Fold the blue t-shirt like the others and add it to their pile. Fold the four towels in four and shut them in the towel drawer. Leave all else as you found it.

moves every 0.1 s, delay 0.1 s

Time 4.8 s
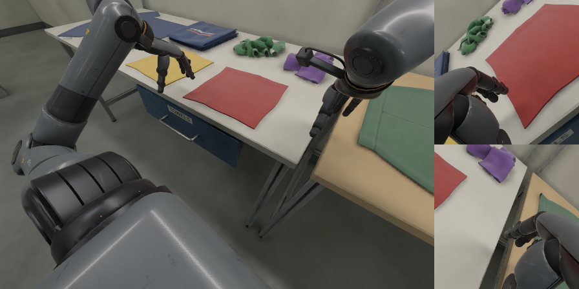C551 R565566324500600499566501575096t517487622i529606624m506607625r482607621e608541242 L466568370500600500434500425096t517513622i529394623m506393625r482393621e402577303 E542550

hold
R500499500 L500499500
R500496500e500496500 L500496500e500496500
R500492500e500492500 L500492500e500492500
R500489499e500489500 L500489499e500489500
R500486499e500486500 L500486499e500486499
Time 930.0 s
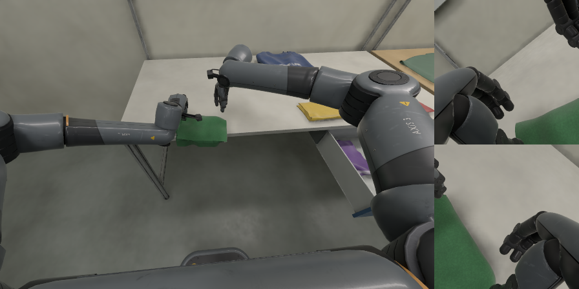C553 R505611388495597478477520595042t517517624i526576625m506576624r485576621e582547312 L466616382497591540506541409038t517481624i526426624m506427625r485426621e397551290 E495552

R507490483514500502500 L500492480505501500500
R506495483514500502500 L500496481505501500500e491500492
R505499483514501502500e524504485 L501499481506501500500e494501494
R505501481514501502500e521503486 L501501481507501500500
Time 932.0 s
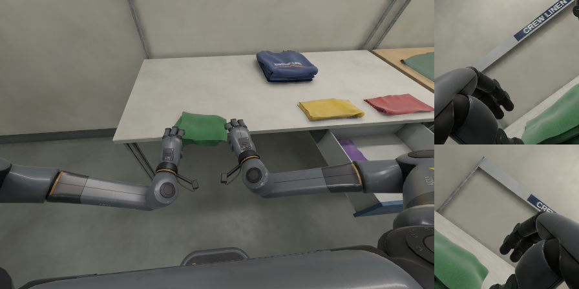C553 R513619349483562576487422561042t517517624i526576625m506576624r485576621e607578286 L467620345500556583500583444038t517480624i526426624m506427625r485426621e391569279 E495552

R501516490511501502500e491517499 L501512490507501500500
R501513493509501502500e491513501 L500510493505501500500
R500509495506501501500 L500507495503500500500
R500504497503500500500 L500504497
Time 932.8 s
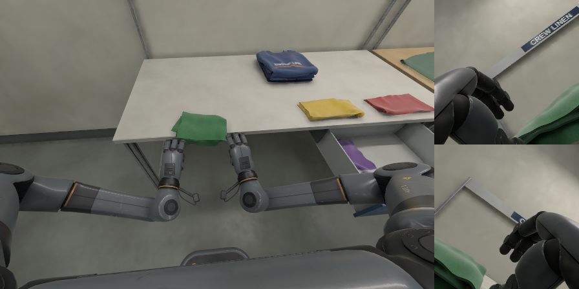C553 R514625345482547587490412546042t517517624i526576625m506576624r485576621e603584286 L467625340500547588500588453038t517480624i526426624m506427625r485426621e393574279 E495552

R496506501t500507500i500497500 L498503504
R495509502t500502500i500498500 L497505506
R494511504t501508499i500495500m500498500 L496506508501500500500
R493512506t500498500i500501500m500499500 L496506511
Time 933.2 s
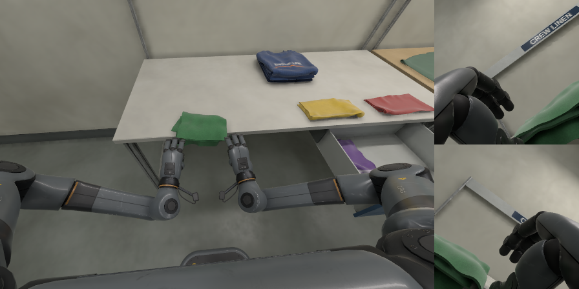C553 R512628346482547587490412546036t517521624i526573625m506574624r485574621e600587287 L466627342500547588499588453038t517480624i526426624m506427625r485426621e394574280 E495552

R493512507i500501500 L496506512
R493512508m500501500 L497505513
R494510508 L497504513
R494509509 L498503514
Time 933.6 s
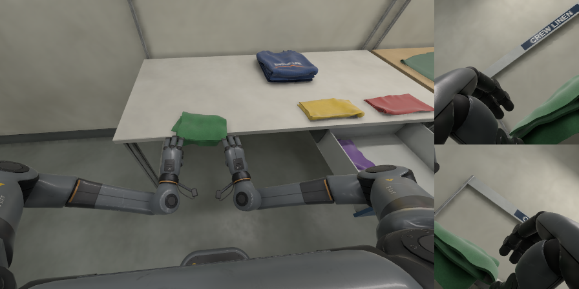C553 R509634349482547587490412546037t517520624i526574625m506574624r485574621e596590288 L465630348501547588500588453038t517480624i526426624m506427625r485426621e395575280 E495552

R495507511 L498503514e504498505
R496506512 L498502514e504497506
R497505511 L499501513
R497503509 L499501511
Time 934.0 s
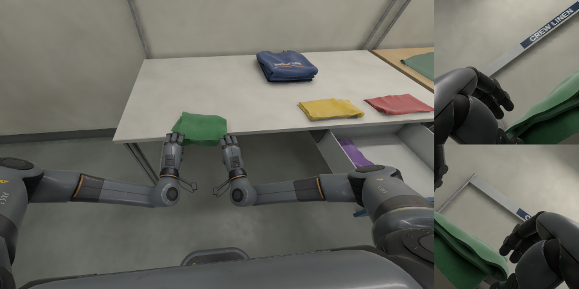C553 R507637354482547587490412546037t517520624i526574625m506574624r485574621e593592289 L464631354501547588499588453038t517480624i526426624m506427625r485426621e396574282 E495552

R498501507 L499500507
L500500504
hold
hold
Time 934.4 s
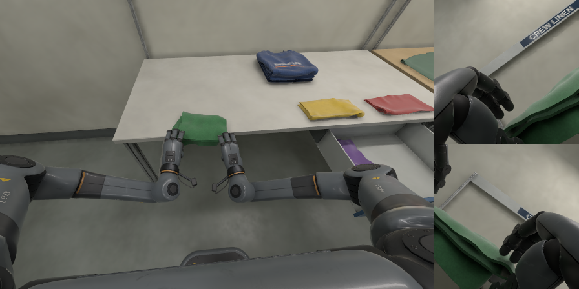C553 R506637356482547587490412546037t517520624i526574625m506574624r485574621e592592290 L464631357501547588500588453038t517480624i526426624m506427625r485426621e397574283 E495552

hold
R500500501t500497500i500503500m500503500r500503500
R500499502 L500500501
R500498504 L500500503
R500498505e498497504 L500501504
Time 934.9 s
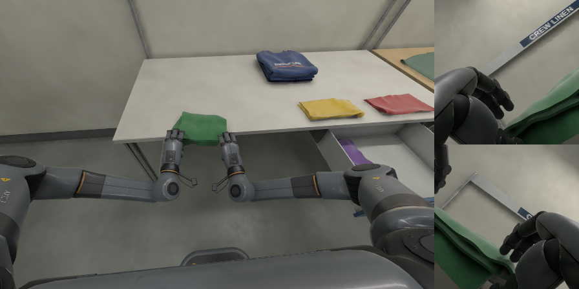C553 R506637357482547587490412546042t517518624i526576625m506577624r485577621e592592290 L464631357501547588499588453038t517480624i526426624m506427625r485426621e397575283 E495552

R500498506e498497504 L499501504
R499498506e498498503 L499500505
R499499506 L499500505
R499499506 L500500505
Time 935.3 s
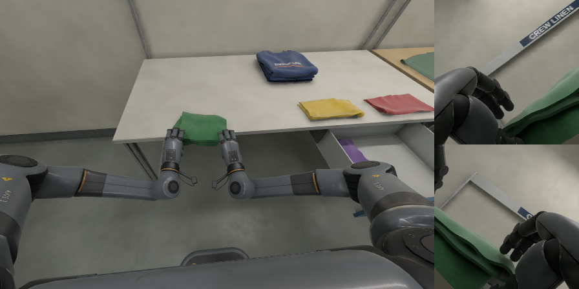C553 R506636360482547587490412546043t517517624i526576625m506577624r485577621e591591291 L464631359501547588499588453038t517480624i526426624m506427625r485426621e398575284 E495552

R500499506 L500500505
R500499506 L499499505
R499499506 L499499505
R499499505500500501500 L499499504
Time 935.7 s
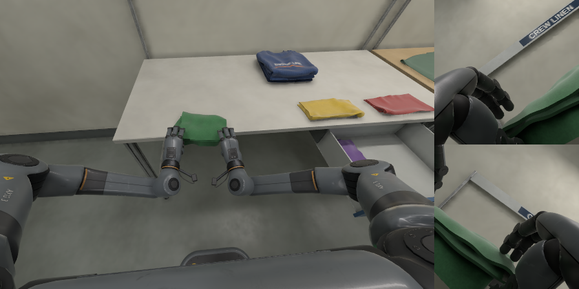C553 R506636362482547587490412546043t517517624i526576625m506577624r485577621e591590292 L463631362501547588499588453038t517480624i526426624m506427625r485426621e398574284 E495552

R500500504 L500499503
R500500503 L500499503
hold
L500500500
